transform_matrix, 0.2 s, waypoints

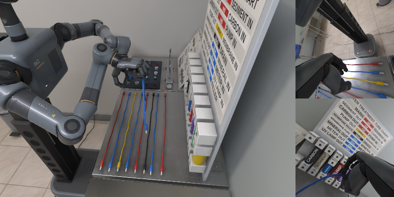R 563 19 302, 50 -7 -86, 85 -12 51, 0, tips 17 36 108, 24 51 109, 6 45 63, -14 43 56. L 419 172 156, 42 -2 -91, 72 62 32, 29, tips 17 -24 123, 26 -69 125, 6 -70 125, -15 -70 121. Base. Camera 667 -664 791, -10 74 -67, 99 11 -3
right matrix: 0.143 0.853 0.501 0.563 0.990 -0.125 -0.069 0.019 0.004 0.506 -0.862 0.302; gripper: 0.000; thumb: 0.017 0.036 0.108; index: 0.024 0.051 0.109; middle: 0.006 0.045 0.063; ring: -0.014 0.043 0.056
left matrix: -0.559 0.715 0.419 0.419 0.783 0.622 -0.016 0.172 -0.272 0.319 -0.908 0.156; gripper: 0.029; thumb: 0.017 -0.024 0.123; index: 0.026 -0.069 0.125; middle: 0.006 -0.070 0.125; ring: -0.015 -0.070 0.121
base: 0.000 0.000 0.000

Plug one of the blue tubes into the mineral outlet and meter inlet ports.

right matrix: 0.160 0.822 0.547 0.479 0.987 -0.133 -0.089 0.035 0.000 0.554 -0.833 0.293; thumb: 0.019 0.049 0.101; index: 0.023 0.039 0.101; middle: 0.006 0.044 0.064; ring: -0.013 0.043 0.056
left matrix: -0.561 0.713 0.420 0.420 0.783 0.622 -0.011 0.172 -0.270 0.323 -0.907 0.156; thumb: 0.017 -0.023 0.124; middle: 0.006 -0.069 0.125
